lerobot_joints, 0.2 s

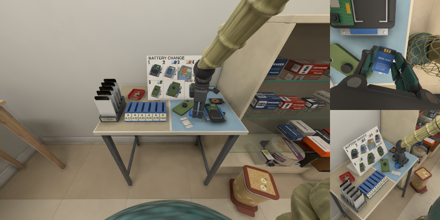R joints 164 4 1 123 -10 -43 121, 584 -245 71, -3 -6 -100, -92 40 1, 45. Torso joints 457. Base. Camera 136 -11 467, 77 -10 -63, -12 -99 0
{"j1.pos": 163.6, "j2.pos": 3.6, "j3.pos": 1.0, "j4.pos": 123.2, "j5.pos": -10.3, "j6.pos": -42.6, "j7.pos": 121.5, "grip.pos": 40, "t1.pos": 457.3, "forward.pos": 0.0, "left.pos": 0.0, "turn_left.pos": 0.0}

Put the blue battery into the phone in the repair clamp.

{"j1.pos": 163.6, "j2.pos": 10.3, "j3.pos": 1.5, "j4.pos": 123.0, "j5.pos": -21.6, "j6.pos": -42.5, "j7.pos": 106.5, "grip.pos": 32, "t1.pos": 457.8, "forward.pos": 0.2, "left.pos": 0.0, "turn_left.pos": 0.0}
